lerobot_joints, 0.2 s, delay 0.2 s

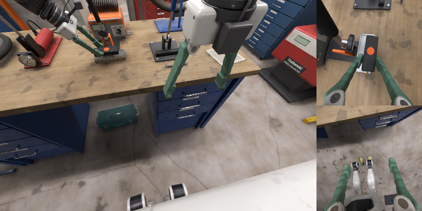R joints 167 26 -86 127 -84 41 -165, 408 -145 1042, 0 0 -100, 0 -100 0, 124. L joints 145 14 -125 46 -44 50 51, 834 155 933, 16 -49 -85, -98 0 -18, 41. Torso joints 276. Camera 235 -15 1253, 54 -12 -83, -21 -98 0
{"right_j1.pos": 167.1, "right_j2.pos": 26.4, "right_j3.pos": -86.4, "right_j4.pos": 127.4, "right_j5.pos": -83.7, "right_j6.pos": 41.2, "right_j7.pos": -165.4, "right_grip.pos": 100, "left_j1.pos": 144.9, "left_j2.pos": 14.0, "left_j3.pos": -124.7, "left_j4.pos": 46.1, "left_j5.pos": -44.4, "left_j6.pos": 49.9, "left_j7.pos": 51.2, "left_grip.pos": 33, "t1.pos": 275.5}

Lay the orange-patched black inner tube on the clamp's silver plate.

{"right_j1.pos": 167.0, "right_j2.pos": 26.5, "right_j3.pos": -86.4, "right_j4.pos": 127.5, "right_j5.pos": -83.6, "right_j6.pos": 41.1, "right_j7.pos": -165.3, "right_grip.pos": 100, "left_j1.pos": 142.5, "left_j2.pos": 9.1, "left_j3.pos": -129.1, "left_j4.pos": 35.6, "left_j5.pos": -41.6, "left_j6.pos": 56.3, "left_j7.pos": 51.2, "left_grip.pos": 29, "t1.pos": 276.1}
